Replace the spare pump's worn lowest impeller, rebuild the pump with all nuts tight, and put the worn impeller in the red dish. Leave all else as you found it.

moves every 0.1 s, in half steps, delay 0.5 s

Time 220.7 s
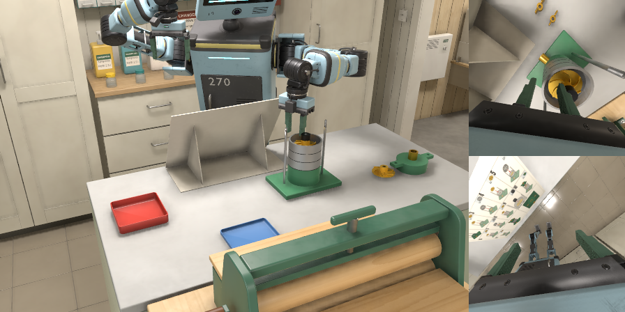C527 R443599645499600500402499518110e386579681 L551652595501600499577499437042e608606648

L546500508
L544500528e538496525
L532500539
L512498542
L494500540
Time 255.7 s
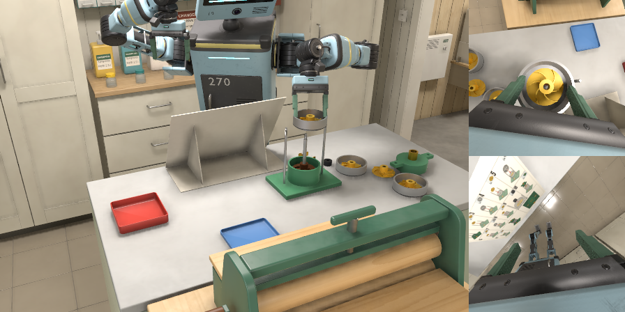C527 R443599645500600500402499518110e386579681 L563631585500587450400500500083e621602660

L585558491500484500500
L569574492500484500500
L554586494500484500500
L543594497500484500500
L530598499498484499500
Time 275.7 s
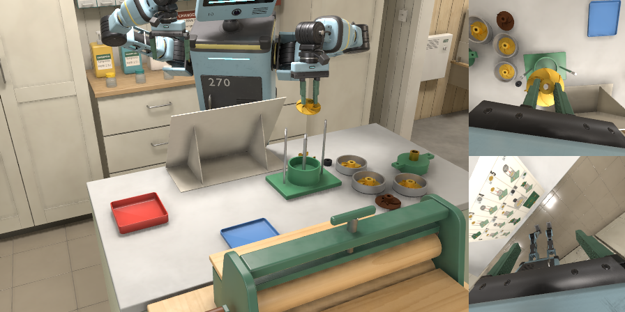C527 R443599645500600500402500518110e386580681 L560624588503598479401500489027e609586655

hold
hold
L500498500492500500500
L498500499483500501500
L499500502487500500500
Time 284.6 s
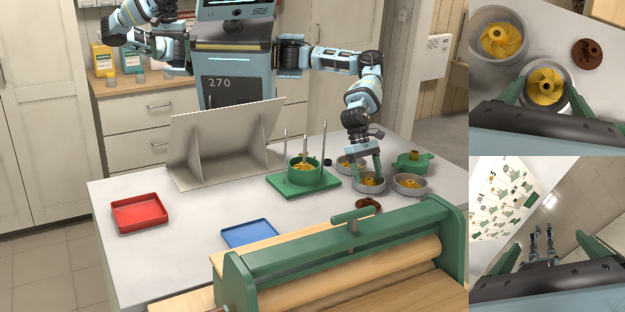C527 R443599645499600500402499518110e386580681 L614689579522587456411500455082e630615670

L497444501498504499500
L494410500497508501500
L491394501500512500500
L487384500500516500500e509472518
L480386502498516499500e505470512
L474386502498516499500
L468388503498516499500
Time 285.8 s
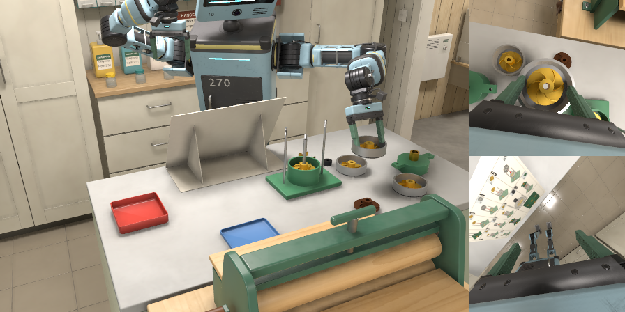C527 R443599645499600500402499518110e386580681 L610652579515587453405500470083e633607676

L395456515500516500500
L390472516499516502500
L392492519499516502500
L402518518498514499500
L418542514498514499500e478494476
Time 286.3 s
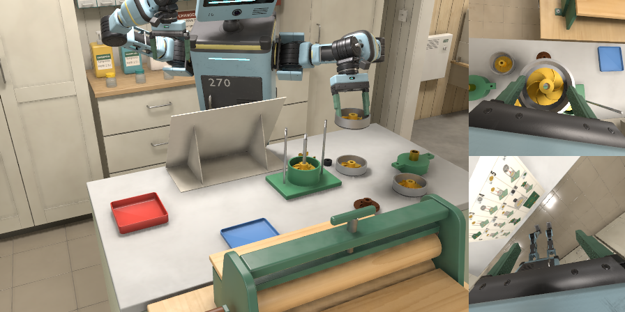C527 R443599645499600500402499518110e386580681 L592630582508587451401500484083e630600672

L447560509500512500500e490510484
L474560504500510500500e500520492
L492540504500506500500e504516499
hold
hold
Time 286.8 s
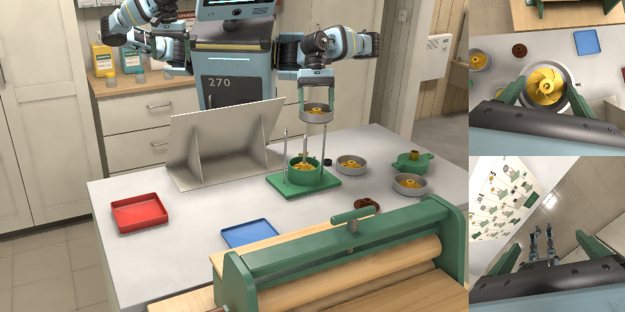C527 R443599645499600500402499518110e386580681 L564629586501587450400500498083e622594664

hold
hold
hold
hold
hold
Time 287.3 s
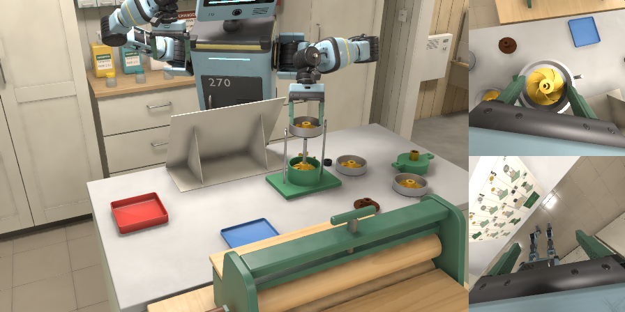C527 R443599645499600500402499518110e386580681 L559640587498587450400500504083e621597662

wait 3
L499502502
L499510502
L499512502
L499510502
L499510502
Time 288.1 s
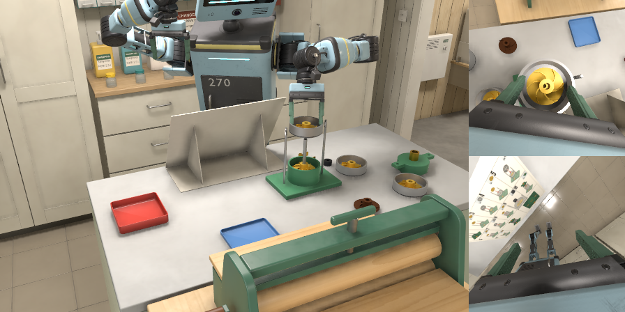C527 R443599645499600500402499518110e386580681 L559640587498587451400500504083e621597662

L499510502
L499508504
L499508504
L499508502
L500510500
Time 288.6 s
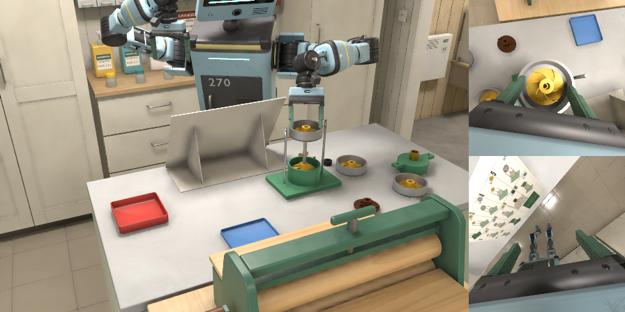C527 R443599645499600500402499518110e386580681 L559644587498587451400500504083e621598661

L499524502
L500542500
L502562501e499516496
L502572501
L499566502
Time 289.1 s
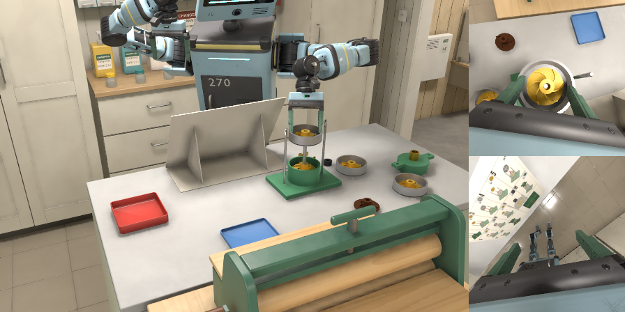C527 R443599645499600500402499518110e386580681 L559647587498587450400500504083e621600661

L499544502
L495518503
L497500503
hold
L499494502
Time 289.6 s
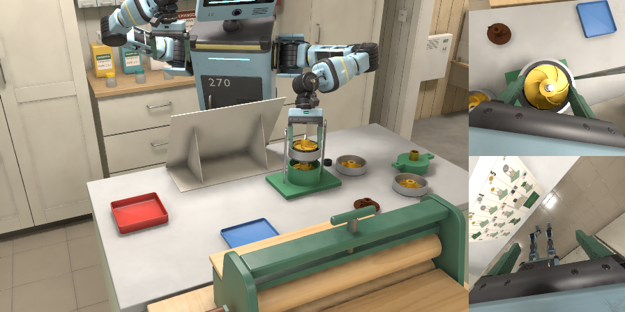C527 R443599645499600500402499518110e386580681 L559663586498587450400500504083e621604660

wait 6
L499496502
L499500502
L501504503
L499508502
hold
hold
hold
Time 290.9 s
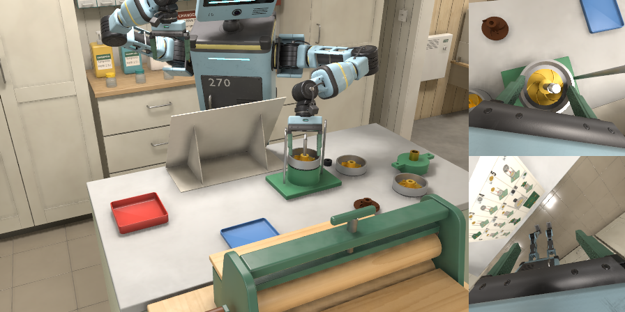C527 R443599645499600500402499518110e386580681 L559668586498587450400500504083e621606659

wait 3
L499504502
L499502502
L500500500
L503500499
L503500497
hold
L503502499
L503504499
L500506500
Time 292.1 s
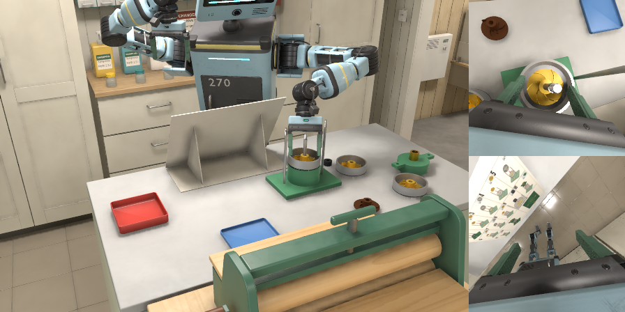C527 R443599645500600500402499518110e386580681 L559668586497587450400499504083e621607660

hold
L500508500
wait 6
L500504500
L500500500
L503500499
hold
L503498497
L504500495
L503502497
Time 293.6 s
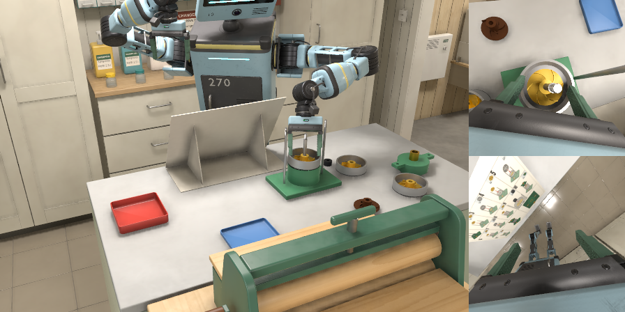C527 R443599645500600500402499518110e386580681 L559668586497587450400499504084e621607660

hold
L500504500
L499506502
hold
hold
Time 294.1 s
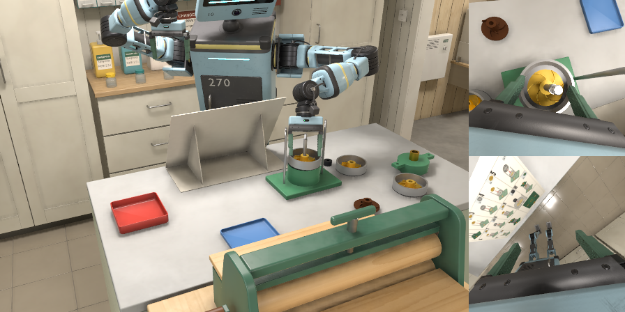C527 R443599645500600500402500518110e386580681 L560668586498587450400500504084e621607660

hold
hold
hold
hold
L499502502
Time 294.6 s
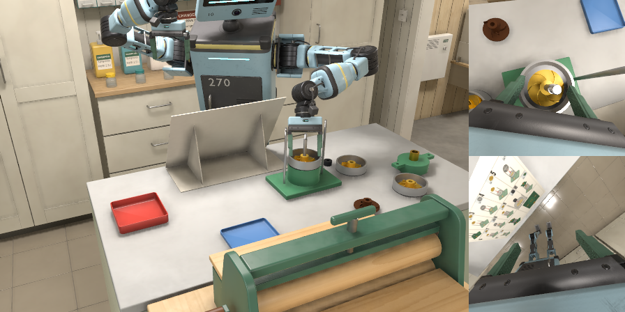C527 R443599645500600500402500518110e386580681 L560669586499586450400501504084e621607659

L499500502
L497498501
hold
L496498501
L494500500
L496500501
L497502501
L499504502
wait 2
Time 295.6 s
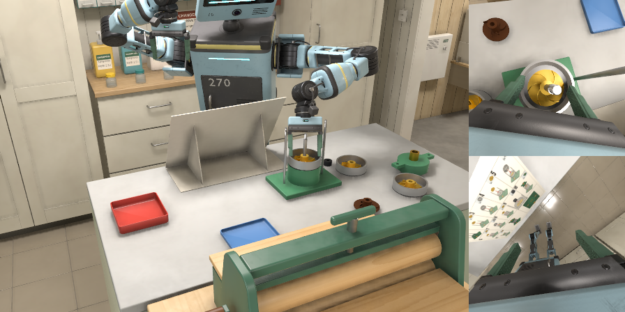C527 R443599645499600500402499518110e386580681 L559668586499587450400501504084e621607659

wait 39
L500504500501500504490
L500504500501500504490
L500504500501500504490
hold
hold
L498504499501500504490
L500502500501500503494
hold
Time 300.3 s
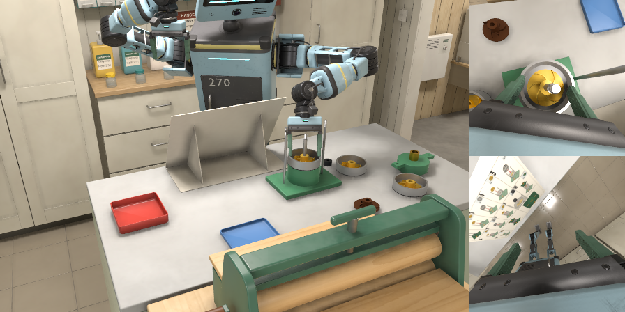C527 R443599645500600500402500518110e386580681 L559669586499586450400502504084e621607659

hold
hold
hold
L500496500
L500472500500496500500
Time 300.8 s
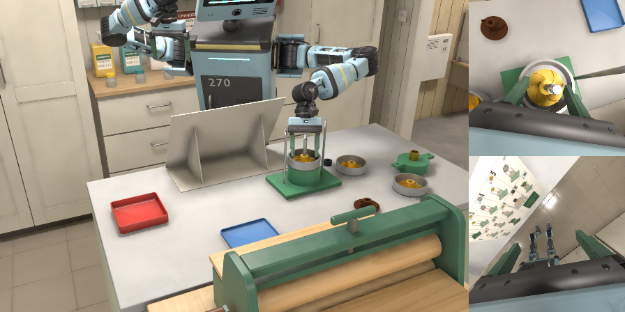C527 R443599645500600500402499518110e386580681 L559669586498587450400500504068e621607659

L502442501500492500500e499472504
L504416501500484500500
L508398502500476500500
L513392506500474500500
L520392508500474500500
L533400515502474501500e498458514
L545410522502474501500
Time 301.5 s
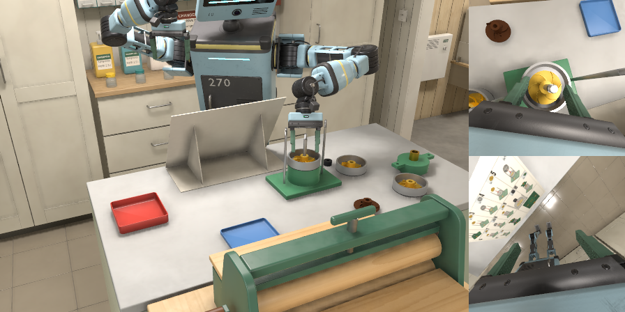C527 R443599645499600500402499518110e386580681 L560663586499587450400500501068e621605660

L563438532500474500500
L578476539501474498500
L588516542501474498500
L588544542500474500500
L582566540500472500500
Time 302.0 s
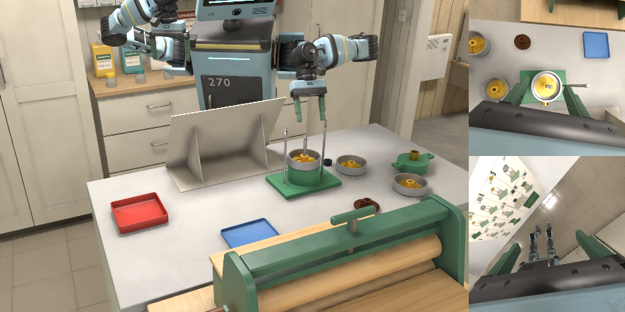C527 R443599645500600500402499518110e386580681 L564635588510587451402499478068e620594662

L574576538500472500500
L565586533501474498500
L556592528501474498500
L545598522502472501500
L536602520502472501500
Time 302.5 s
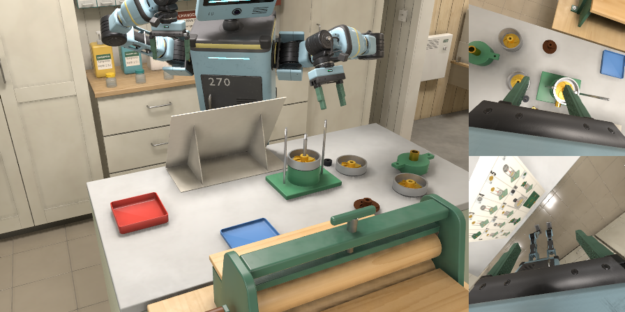C527 R443599645500600500402500518110e386580681 L585631599522587455411499455068e630598673

L527606515500474500500
L517606512500474500500e496510486
L510594507500476500500e492502479
L505576504500482500500
L501544503500490500500
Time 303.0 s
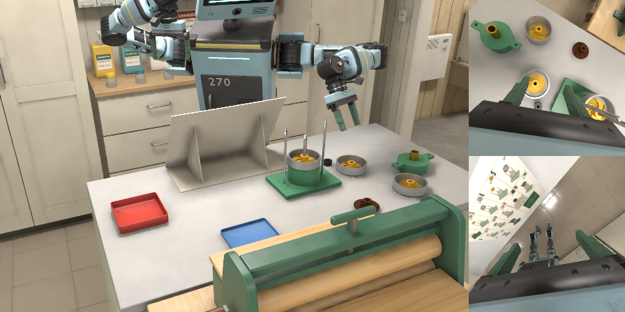C527 R443599645500600500402500518110e386580681 L602654607533587463425500433068e637610684

hold
hold
hold
hold
hold
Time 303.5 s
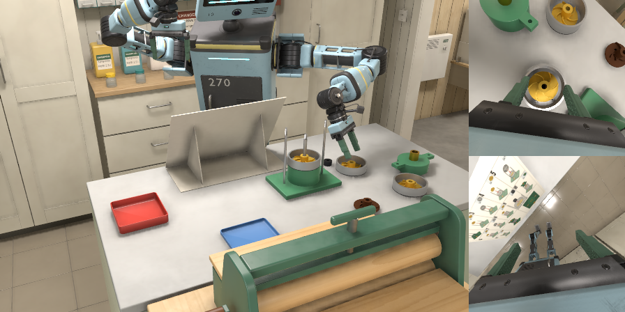C527 R443599645500600500402499518110e386580681 L607681610541587471442500418068e636613680

L502514501
L502526501
L502528501
L500522500
L500514500
L500506500500500500524
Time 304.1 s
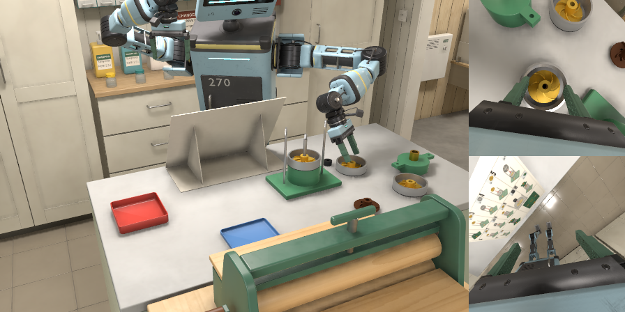C527 R443599645500600500402499518110e386580681 L607683610541587471443500418068e635613679

L500500500
L500496500
hold
hold
hold
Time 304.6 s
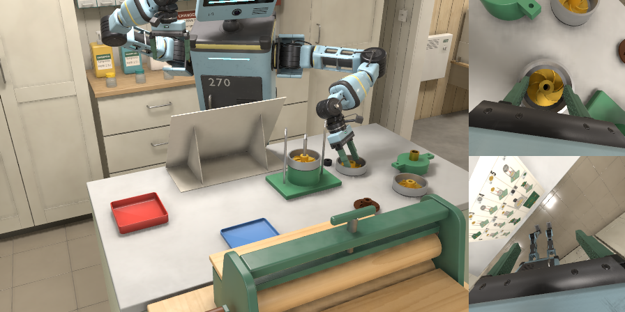C527 R443599645499600500402499518110e386580681 L607688610541587471443500418069e635614678

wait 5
L498472499500504500500
L498442499500508500500
L494412498498518499500
L493394496498526499500
L489384495498528499500
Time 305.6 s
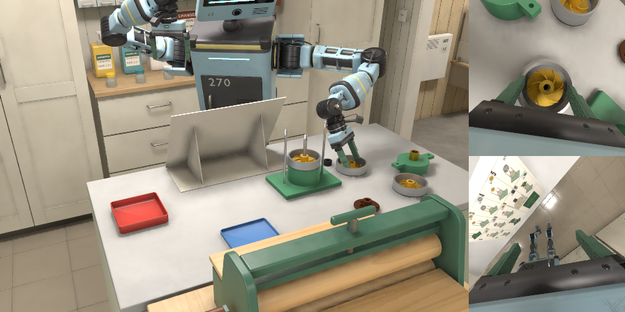C527 R443599645499600500402499518110e386580681 L607688610541587472443500418082e635614678

L487384494500530500500
L482386490500530500500
L477388487498530499500
L467388484498530499500e494470486
Re501496503 L460390481498530499500e486458477
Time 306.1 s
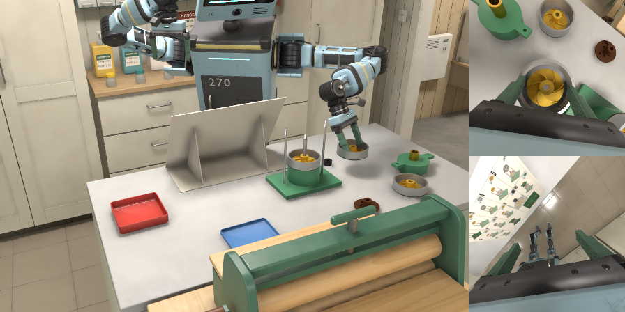C527 R443599645499600500402499518110e386580681 L606669609536587466432500427082e638613684

L448398473496530499500
L434412469498530499500
L418432460498528499500
L405456454498528499500
L400482452498530499500e455462444
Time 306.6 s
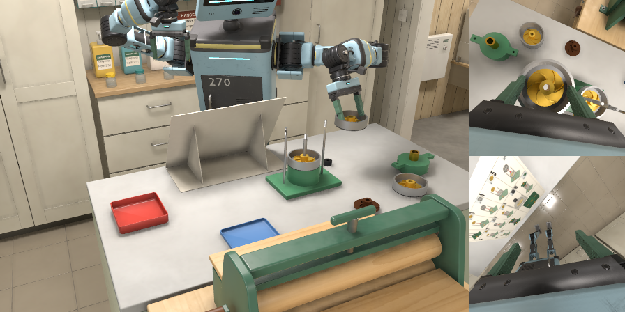C527 R443599645499600500402499518110e386580681 L600640606525587458414500449082e638609686

L399502454498530499500e453468448
L410532459498528499500
L425556466498528499500
L452570479500526500500
L478564491497520501500
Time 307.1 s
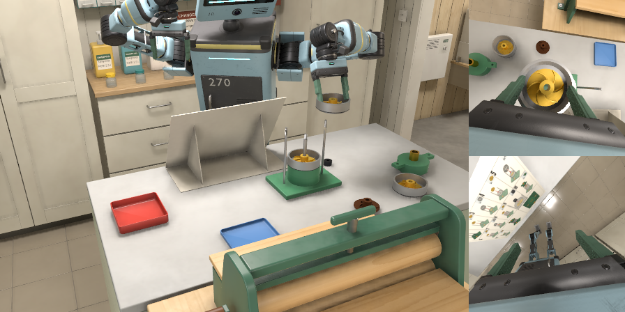C527 R443599645499600500402499518110e386579681 L579623596512587452403500475082e629596673

L494540500497512501500
hold
hold
hold
hold
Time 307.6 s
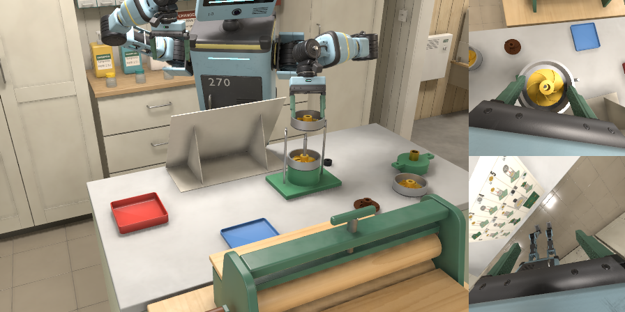C527 R443599644499600500402499518110e386579681 L559636586499587451400500501082e620595661

hold
hold
hold
hold
hold
hold
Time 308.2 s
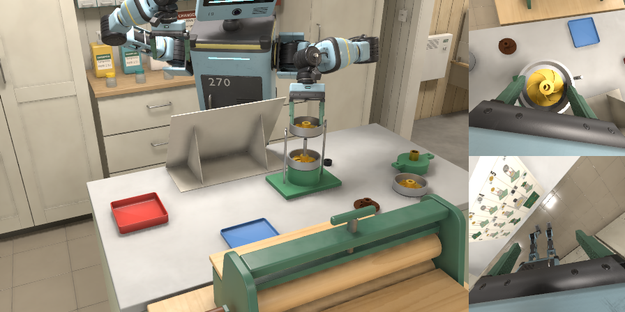C527 R443599645499600500402499518110e386579681 L559640586497587450400499504082e621597662

L499502502
L497508503
L497512503
L499510502
L499510502
L499510502500500500500
L499510502
L499508502e498496499
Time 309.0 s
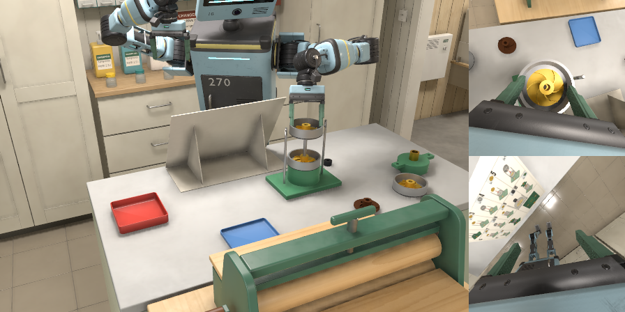C527 R443599645499600500402499518110e386579681 L559642586497587450400499504082e621598661

L499506502
L499508502
L499528502
L499548502
L499556502
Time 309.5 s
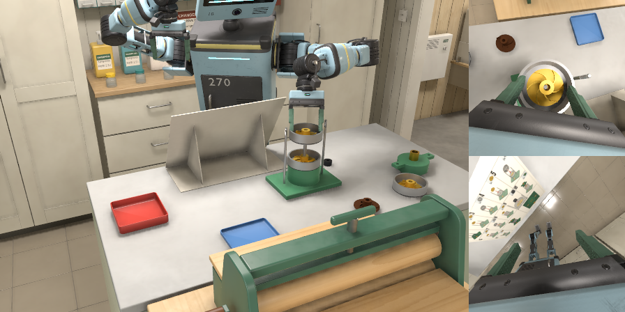C527 R443599645499600500402499518110e386579681 L559646586498587450400499504082e621600661

L499548502
L499526502
L499504502
hold
hold
